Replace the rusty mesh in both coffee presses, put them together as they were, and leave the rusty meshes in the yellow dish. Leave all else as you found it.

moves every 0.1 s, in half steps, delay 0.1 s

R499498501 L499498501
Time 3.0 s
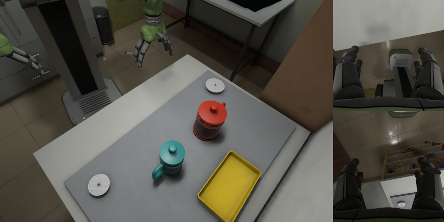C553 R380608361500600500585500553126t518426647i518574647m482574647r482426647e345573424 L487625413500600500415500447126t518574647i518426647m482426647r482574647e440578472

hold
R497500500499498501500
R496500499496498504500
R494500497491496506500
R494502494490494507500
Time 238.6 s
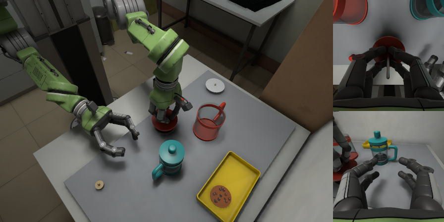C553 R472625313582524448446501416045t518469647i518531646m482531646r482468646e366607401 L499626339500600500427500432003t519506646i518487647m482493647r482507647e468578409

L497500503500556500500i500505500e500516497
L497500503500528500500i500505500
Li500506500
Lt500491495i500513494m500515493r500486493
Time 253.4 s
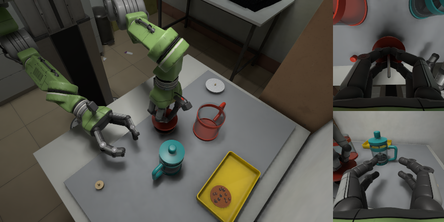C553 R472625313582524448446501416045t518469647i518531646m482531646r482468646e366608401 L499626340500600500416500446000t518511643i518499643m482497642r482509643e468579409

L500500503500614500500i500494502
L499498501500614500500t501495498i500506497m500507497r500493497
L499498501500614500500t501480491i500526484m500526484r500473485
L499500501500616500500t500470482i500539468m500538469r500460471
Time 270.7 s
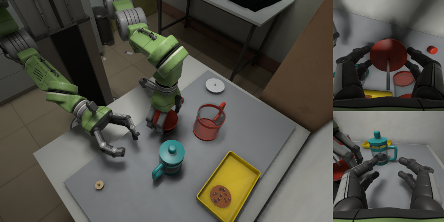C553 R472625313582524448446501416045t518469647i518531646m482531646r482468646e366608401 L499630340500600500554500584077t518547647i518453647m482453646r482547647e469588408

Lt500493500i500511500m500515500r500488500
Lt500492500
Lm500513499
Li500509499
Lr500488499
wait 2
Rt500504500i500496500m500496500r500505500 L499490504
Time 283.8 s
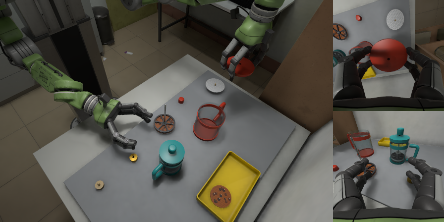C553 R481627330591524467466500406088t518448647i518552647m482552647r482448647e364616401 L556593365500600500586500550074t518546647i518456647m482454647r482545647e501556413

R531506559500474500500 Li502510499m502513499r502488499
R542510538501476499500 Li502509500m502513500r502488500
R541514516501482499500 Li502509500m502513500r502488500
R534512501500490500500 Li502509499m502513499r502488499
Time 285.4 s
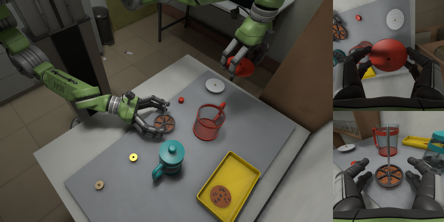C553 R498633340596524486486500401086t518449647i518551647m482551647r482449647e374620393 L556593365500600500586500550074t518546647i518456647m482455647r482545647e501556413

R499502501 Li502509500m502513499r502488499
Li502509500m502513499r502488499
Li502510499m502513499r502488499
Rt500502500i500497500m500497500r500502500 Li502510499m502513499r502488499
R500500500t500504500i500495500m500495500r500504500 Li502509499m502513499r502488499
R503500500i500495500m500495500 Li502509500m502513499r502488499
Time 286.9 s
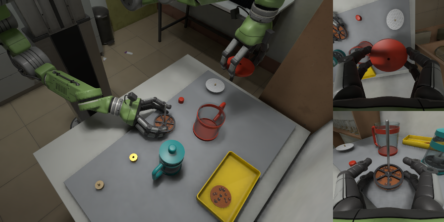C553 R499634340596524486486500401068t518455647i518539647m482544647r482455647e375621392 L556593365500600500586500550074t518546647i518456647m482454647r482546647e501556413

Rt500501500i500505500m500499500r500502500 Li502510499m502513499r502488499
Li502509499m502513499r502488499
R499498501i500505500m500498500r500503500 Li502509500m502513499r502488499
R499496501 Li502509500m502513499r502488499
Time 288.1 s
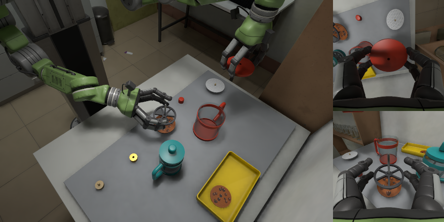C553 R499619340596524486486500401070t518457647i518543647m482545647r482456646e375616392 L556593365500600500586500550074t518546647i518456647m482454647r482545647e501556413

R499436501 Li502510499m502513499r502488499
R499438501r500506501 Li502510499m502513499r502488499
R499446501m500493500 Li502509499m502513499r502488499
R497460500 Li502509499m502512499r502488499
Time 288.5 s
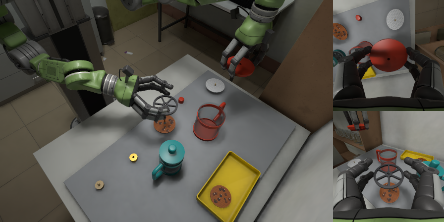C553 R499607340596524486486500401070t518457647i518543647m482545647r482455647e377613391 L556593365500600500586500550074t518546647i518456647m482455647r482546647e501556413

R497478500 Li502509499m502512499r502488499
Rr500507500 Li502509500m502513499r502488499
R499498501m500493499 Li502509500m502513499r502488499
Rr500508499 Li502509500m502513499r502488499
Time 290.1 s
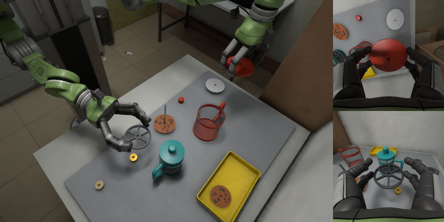C553 R479615314584524451450500413070t518457647i518543647m482544647r482456647e371613396 L556593365500600500586500550074t518546647i518456647m482454647r482545647e501556413

R479568476500512500500r500510499 Li502509499m502513499r502488499
R483558483500508500500 Li502509500m502513499r502488499
R489548491500506500500 Li502509500m502513499r502488499
R494532497r500511499 Li502509500m502513499r502488499
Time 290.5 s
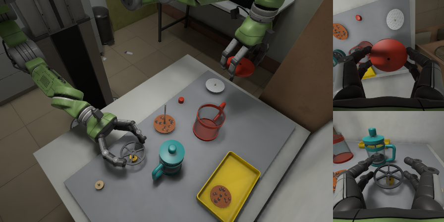C553 R475630309580524445443500418070t518457647i518543647m482544646r482456647e369618398 L556593365500600500586500550074t518546647i518456647m482454647r482545647e501556413

R497522500m500490500 Li502510499m502513499r502488499
Li502510499m502513499r502488499
R499500501 Li502509499m502513499r502488499
R499498501r500511499 Li502509499m502513499r502488499
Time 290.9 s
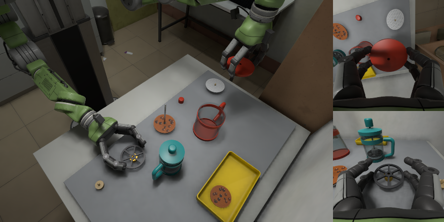C553 R474633308580524445443500418070t518457647i518543647m482544647r482456646e369618398 L556593365500600500586500550074t518546647i518456647m482455647r482546647e501556413

Rm500489499 Li502509500m502513499r502488499
Rt500497500i500503500m500492500r500508500 Li502509500m502513499r502488499
Rt500493500i500508500m500497500r500503500 Li502509500m502513499r502488499
Ri500507500m500498501r500502501 Li502510499m502513499r502488499
Rm500499501r500501501 Li502510499m502513499r502488499
Rm500499500r500500501 Li503509499m502513499r502488499
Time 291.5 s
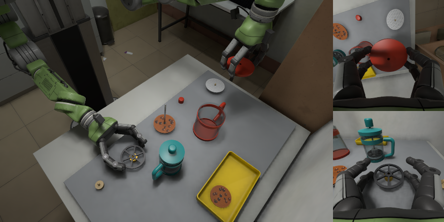C553 R474633308580524445443500418082t518451647i518549647m482545647r482455647e369618398 L556593365500600500586500550074t518546647i518456647m482454647r482545647e501556413

Rm500501500r500499500 Li503509499m502513499r502488499
Li503509499m503512499r503488499
Rm500502500r500498499 Li503509500m503513499r503488499
Rm500504499r500497499 Li503509500m503513499r503488499
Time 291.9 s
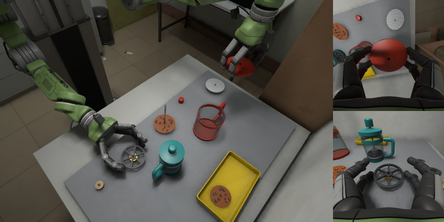C553 R474633308580524445443500418084t518450647i518550647m482546647r482454647e369618398 L556593365500600500586500550074t518546647i518456647m482454647r482545647e501556413

Rr500496500 Li503509500m503513499r503488499
Rr500497500 Li503510499m503513499r503488499
Li503510499m503513499r503488499
Rm500501500 Li503509499m503513499r503488499
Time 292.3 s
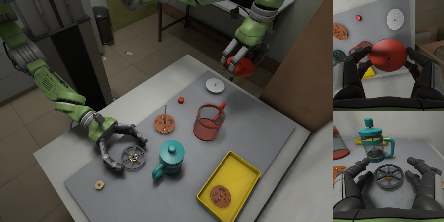C553 R474633308580524445443500418084t518450647i518550647m482550646r482450647e369618398 L556593365500600500586500550074t518546647i518456647m482455647r482546647e501556413

Li503509500m503513500r503488500
Li503509500m503513500r503488500
R499496501t500497500i500503500m500502500r500498500 Li503509500m503513500r503488500
R499484501 Li503510499m503513499r503488499
R499470504i500502500m500502500r500498500 Li503510499m503513499r503488499
R504462516501496504500 Li503509499m503513499r503488499
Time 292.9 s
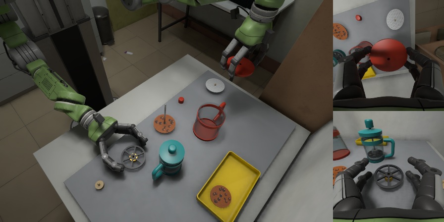C553 R474632308580524445443500418088t518448647i518552647m482551646r482449647e369618398 L556593365500600500586500550074t518546647i518456647m482454647r482545647e501556413

R508462531506488509500 Li503509500m503513499r503488499
R515476553508480514500 Li503509500m503513499r503488499
R521494568510476519500 Li503509500m503513499r503488499
R524502577511472520500 Li503510499m503513499r503488499
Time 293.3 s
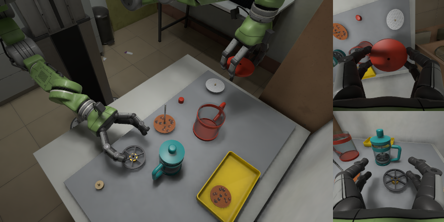C553 R477625315582531452450500413089t518447647i518552647m482552646r482448647e369614398 L556593365500600500586500550074t518546647i518456647m482454647r482545647e501556413

R525502581510470521500 Li503510499m503513499r503488499
R527502580508470523500 Li503509499m503513499r503488499
R528504573508470523500 Li503509499m503513499r503488499
R539510554508474526500 Li503509499m503512499r503488499
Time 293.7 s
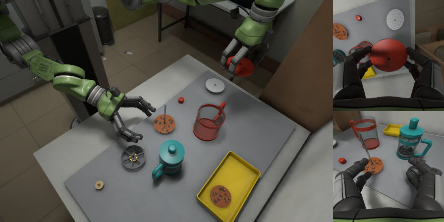C553 R483626333584547472469499405089t518447647i518552647m482552646r482448647e370611396 L556593365500600500586500550074t518546647i518456647m482455647r482546647e501556413

R549518533507478530500 Li503509500m503513499r503488499
R545518512505484526500 Li503509500m503513499r503488499
R533512499503492517500 Li503509500m503513499r503488499
R516506499503496509500 Li503510499m503513499r503488499
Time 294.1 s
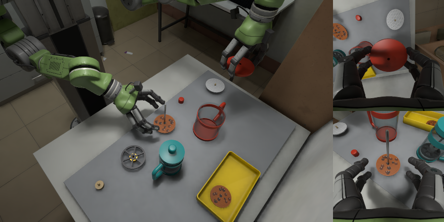C553 R492630341576564488485500401089t518447647i518552647m482552646r482448647e381607389 L556593365500600500586500550074t518546647i518456647m482454647r482545647e501556413

Li503510499m503513499r503488499
Li503510499m503513499r503488499
R497498500 Li503509499m503513499r503488499
Li503509499m503512499r503488499
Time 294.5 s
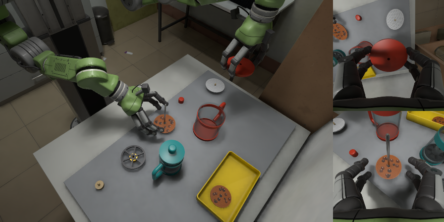C553 R494631341574567490487500401089t518447647i518552647m482552646r482448647e384607387 L556593365500600500586500550073t518546647i518456647m482455647r482546647e501556413

R500500500t500501500i500499500m500499500r500501500 Li503509499m503512499r503488499
R506504500 Li503509500m503513499r503488499
R514506500 Li503509500m503513499r503488499
R520510500 Li503509500m503513499r503488499
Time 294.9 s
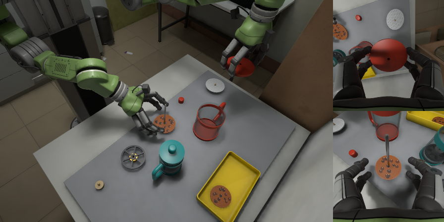C553 R495632340574567490487500401088t518448647i518552647m482552646r482448647e384607386 L556593365500600500586500550074t518546647i518456647m482454647r482545647e501556413

R523512500 Li503510499m503513499r503488499
R518510499 Li503510499m503513499r503488499
R510510499 Li503510499m503513499r503488499
R501506501 Li503509499m503513499r503488499
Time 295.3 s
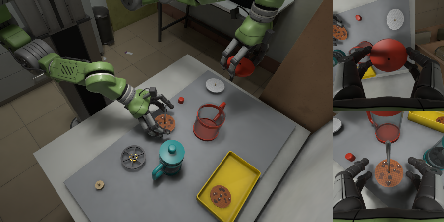C553 R500635340574567490487500401088t518448647i518552647m482552646r482449647e388607384 L556593365500600500586500550073t518546647i518456647m482455647r482546647e501556413

R499500501 Li503509499m503512499r503488499
Li503509500m503512500r503488500
Li503509500m503513499r503488499
Rt500502500i500497500m500497500r500502500 Li503509500m503513499r503488499
R500500500t500505500i500495500m500495500r500504500 Li503510499m503513499r503488499
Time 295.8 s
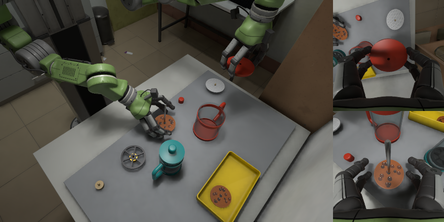C553 R500635340574567490487500401088t518448647i518552647m482552646r482449647e388607384 L556593365500600500586500550074t518546647i518456647m482454647r482545647e501556413

R501500501i500495500m500495500r500504500 Li503510499m503513499r503488499
Ri500495500m500495500r500505500 Li503510499m503513499r503488499
R499498501t500502500r500504500 Li503509499m503513499r503488499
Rm500499500 Li503509500m503513500r503488500
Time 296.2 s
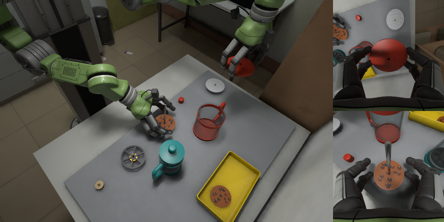C553 R501636340574567490487500401077t518453647i518546647m482546646r482453647e389607384 L556593365500600500586500550073t518546647i518456647m482455647r482546647e501556413

Rt500499500m500499500r500501500 Li503509500m503513500r503488500
Ri500498500m500498500r500502500 Li503509500m503513500r503488500
Li503510499m503513499r503488499
Ri500499500 Li503510500m503513499r503488499
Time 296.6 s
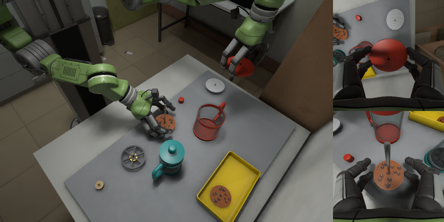C553 R501636340574567490487500401076t518453647i518545647m482546646r482454647e389607384 L556593365500600500586500550074t518546647i518456647m482454647r482545647e501556413

Li503509500m503513499r503488499
Li503509499m503513499r503488499
Li503509499m503513499r503488499
Li503510499m503513499r503488499
Li503509500m503513499r503488499
Li503509500m503513499r503488499
R499490501 Li503509499m503513499r503488499
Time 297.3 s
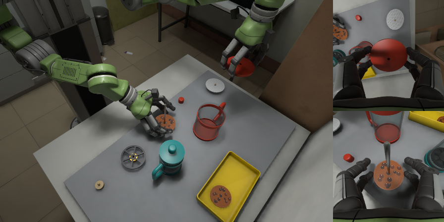C553 R501636340574567490487500401075t518452647i518544647m482546646r482454647e389607384 L556593365500600500586500550074t518546647i518456647m482454647r482545647e501556413

R499482501 Li503510499m503513499r503488499
R499472501 Li503510499m503513499r503488499
R499462501 Li503509499m503513499r503488499
R499450501 Li503509500m503512499r503488499
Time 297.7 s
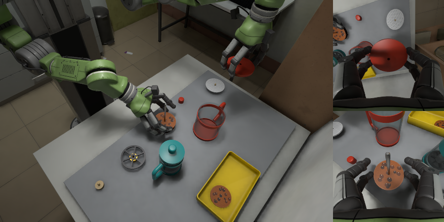C553 R501630340574567490487500401075t518452647i518544647m482546646r482454647e389606384 L556593365500600500586500550074t518546647i518456647m482455647r482546647e501556413

R496444501 Li503509500m503512499r503488499
R496440501 Li503509500m503513499r503488499
R499440501 Lt499493499i503510499m503513499r503488499
R499440501 Li503510499m503513499r503488499
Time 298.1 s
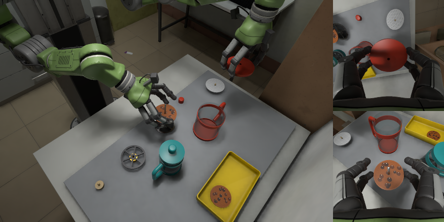C553 R501617340574567490487500401075t518452647i518544647m482546646r482454647e391601383 L556593365500600500586500550074t518546647i518456647m482454647r482545647e501556413

R499440501 Li503510499m503513499r503488499
R497440500 Li503509500m503513499r503488500
R499442501500502500500 Li503509500m503513499r503488500
R508448500500504500500 Li503509500m503513499r503488500
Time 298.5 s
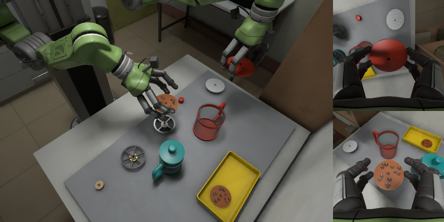C553 R501606340574567490486500401075t518452647i518544647m482546646r482454647e394598381 L556593365500600500586500550074t518546646i518456647m482454647r482546647e501556413

R521458499500506500500 Li503509500m503513499r503488500
R540474495500510500500 Li503509499m503513499r503488499
R554490492500514500500 Li503509499m503513499r503488499
R551496492499514499500 Li503509499m503513499r503488499
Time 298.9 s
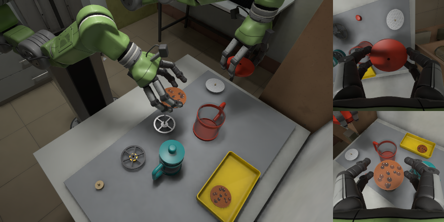C553 R509599338572567484479500402075t518452647i518544647m482546646r482454647e403594378 L556593365500600500586500550074t518546646i518456647m482454647r482545647e501556413

R538498496499510499500 Li503509500m503513499r503488499
R518498499 Li503509500m503513499r503488499
R503498500 Li503509500m503513499r503488499
Li503510500m503513499r503489500
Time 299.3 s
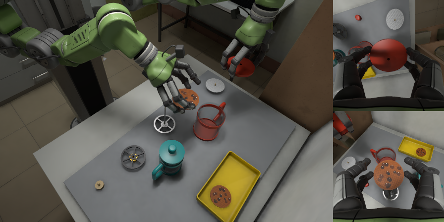C553 R515598338572567481474500403075t518452647i518544647m482546646r482454647e407593378 L556593365500600500586500550074t518546646i518456647m482454647r482545647e501556413

Li503510500m503513499r503489500
Li503510499m503513499r503488499
Li503509499m503513499r503488499
R500498492499504499500 Li503509499m503513499r503488499
R503498477500510497500 Li503509500m503513499r503488500
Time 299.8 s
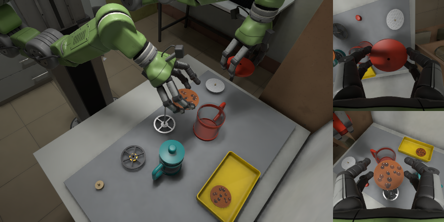C553 R515599338572567481474500403075t518452647i518544647m482546646r482454647e407593378 L556593365500600500586500550074t518546646i518456647m482454647r482545647e501556413

R508500456499520496500 Li503509500m503513499r503488500
R515500432496528493500 Li503509500m503513499r503488500
R525504423497530491500 Li503509499m503513499r503488499
R537508423496530493500 Li503509499m503513499r503488499
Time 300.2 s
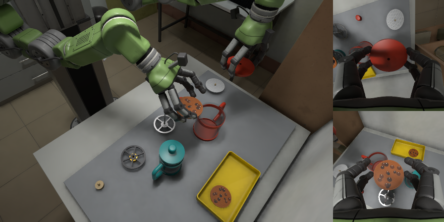C553 R517599328571564470461500408075t518452647i518544647m482546646r482454647e410593376 L556593365500600500586500550074t518546646i518456647m482454647r482545647e501556413

R548512432496526493500 Li503509499m503513499r503488499
R556516440497520494500 Li503509500m503513499r503488499
R560522445497516497500 Li503509500m503513499r503488499
R562524446497514497500 Li503509500m503513499r503488499
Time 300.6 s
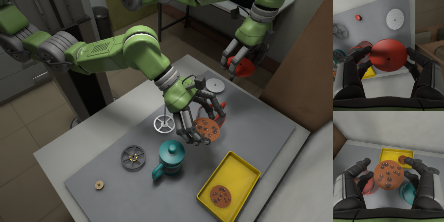C553 R528602312566561457445500417075t518452647i518544647m482546646r482454647e421590370 L556593365500600500586500550074t518546646i518456647m482454647r482545647e501556413

R560534450497512497500 Lt500493500i503510500m503513499r503488500
R553544454497510497500 Li503510500m503513499r503489500
R546556461497506497500 Li503510499m503513499r503488499
R537564467 Li503509499m503513499r503488499
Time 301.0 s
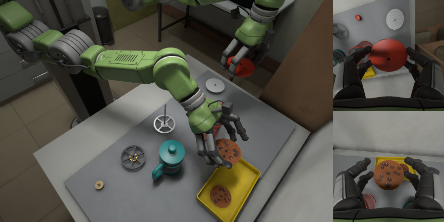C553 R541610300562560450437500422075t518452647i518544647m482546646r482454647e433585365 L556593365500600500586500550074t518546646i518456647m482454647r482546647e501556413

R530568474 Li503509499m503512499r503488499
R524564479 Li503509500m503512499r503488499
R516558485 Li503509500m503513499r503488499
R509550492 Li503509500m503513499r503488499
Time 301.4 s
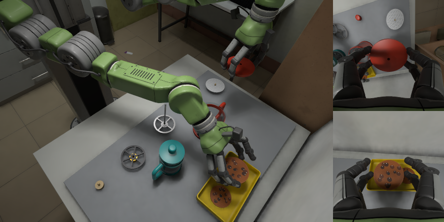C553 R549624293562559449436500423075t518452647i518544647m482546646r482454647e441583360 L556593365500600500586500550074t518546646i518456647m482454647r482545647e500556413

R501540496 Li503510500m503513499r503488500
R497528500 Li503510499m503513499r503488499
R494516503 Li503510499m503513499r503488499
Li503509499m503513499r503488499
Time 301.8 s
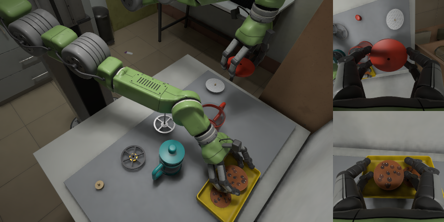C553 R551634291562559449437500423075t518452647i518544647m482546646r482454647e444582358 L556593365500600500586500550074t518546646i518456647m482454647r482545647e500556413

Li503509500m503513499r503488500
Rr500501500 Li503509500m503513499r503488500
Li503509500m503513499r503488500
Li503509499m503513499r503488499
Rt500499500i500502500m500501500r500499500 Li503509499m503513499r503488499
Ri500505500m500502500r500497500 Li503509499m503513499r503488499
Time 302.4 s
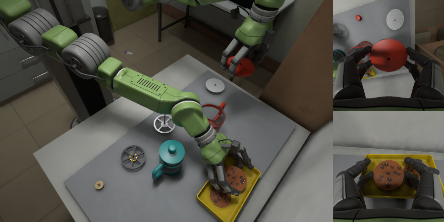C553 R551634292562559448437499423075t518452647i518544647m482546646r482454647e444583358 L556593365500600500586500550074t518546647i518456647m482454647r482546647e501556413

Ri500505500m500503500 Li503509500m503513499r503488499
Rr500496500 Li503509500m503513499r503488499
Rm500503501 Li503509500m503513499r503488499
Rm500503501 Li503510499m503513499r503488499
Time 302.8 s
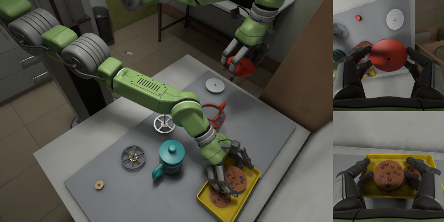C553 R551634292562559448437499423081t518452647i518548647m482547646r482453647e444583358 L556593365500600500586500550074t518546647i518456647m482454647r482545647e501556413

Rm500503500r500496499 Li503510499m503513499r503488499
Rr500495499 Li503509499m503513499r503488499
R496500501501502499500 Li503509500m503513499r503488500
Rr500495499 Li503509500m503513499r503488500
